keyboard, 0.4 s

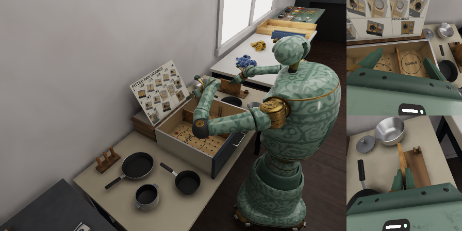R 404 940 1547, -59 68 45, 61 0 80, 9. L 82 760 1126, -38 69 62, 85 0 52, 110. Base. Camera 1768, -5 63 78, 100 8 0

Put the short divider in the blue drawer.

R> a1 r49 w1 x9
